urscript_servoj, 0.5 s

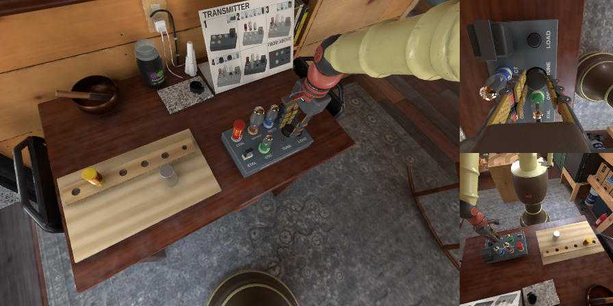R joints 12 38 27 67 0 48 61, 713 -144 138, -1 1 -100, -96 -29 1, 37. Torso joints 255. Camera 382 183 707, 42 -17 -89, -19 -98 10
servoj([0.2098, 0.6638, 0.4642, 1.1738, 0.0068, 0.8449, 1.0598])
rq_move(183)
set_torso([0.255])

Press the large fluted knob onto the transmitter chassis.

servoj([0.2093, 0.7011, 0.4801, 1.1612, 0.0018, 0.7984, 1.0636])
rq_move(255)
